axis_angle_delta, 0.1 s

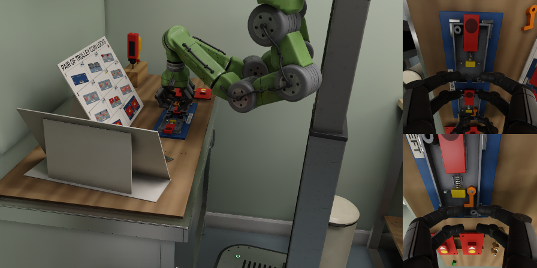R 457 -144 40, 2 -22 -98, 99 15 -2, 21, tips 18 -19 131, 18 19 131, -18 18 131, -18 -18 131. L 409 47 72, 2 -11 -99, 99 16 1, 28, tips 18 22 131, 18 -22 131, -18 -22 130, -18 22 130. Base. Camera -38 1408 621, 22 -88 -41, -96 -27 6

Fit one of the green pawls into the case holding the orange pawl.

right position: 0.0 0.0 1.4; gripper: 2.2; thumb: 0.0 0.0 0.0; index: 0.0 0.0 0.0; middle: 0.0 0.0 0.0; ring: 0.0 0.0 0.0
left position: 0.0 0.0 0.0; gripper: 2.9; thumb: 0.0 0.0 0.0; index: 0.0 0.0 0.0; middle: 0.0 0.1 0.0; ring: 0.0 0.0 0.1
base: 0.0 0.0 0.0
